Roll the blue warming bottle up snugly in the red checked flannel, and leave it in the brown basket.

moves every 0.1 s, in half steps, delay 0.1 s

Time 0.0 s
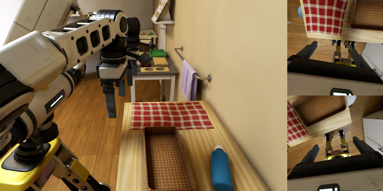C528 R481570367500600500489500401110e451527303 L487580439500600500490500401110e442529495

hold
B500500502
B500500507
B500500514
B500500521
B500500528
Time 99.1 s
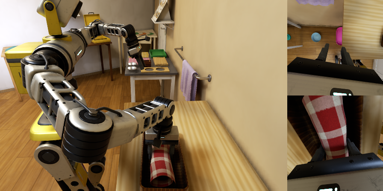C528 R515634378500600500400500503064e473560323 L499592511537593494484500401039e425544563

hold
hold
hold
hold
R500500500500500500515
hold
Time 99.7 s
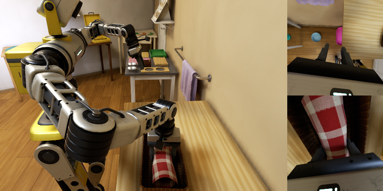C528 R516635378500600500400500503064e473560324 L499592511537593494484500401039e425544563

hold
hold
R500492500
R500480500
R500460500e499478496
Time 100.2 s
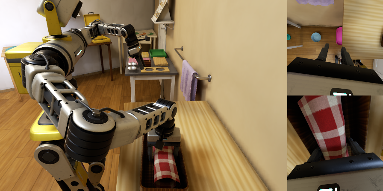C528 R516634378500600500400500503079e473560324 L499592511537593494484500401039e425544563

R498438499
R496424499
R494420500
R485418500
R471416500
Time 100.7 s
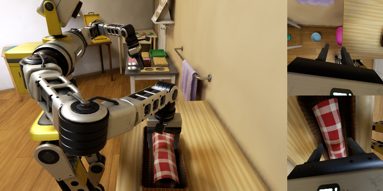C528 R516617378501600500400501503079e472553321 L499592511537593494484500401039e425544563

R461418500
R454422500
R459436499
R471458499
R485478500
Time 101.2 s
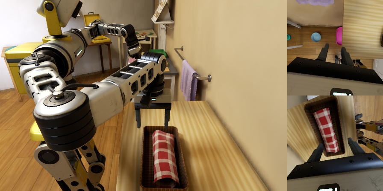C528 R505595378501600500400501503079e466546317 L499592511537593494484500401039e425544563

R496492501
R500498500
hold
hold
hold
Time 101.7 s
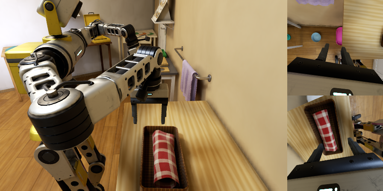C528 R504593378500600500400500503079e466545317 L499592511537593494484500401039e425544563

hold
hold
hold
hold
hold
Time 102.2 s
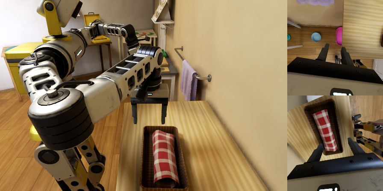C528 R504593378500600500400500503079e466545317 L499592511537593494484500401039e425544563

done
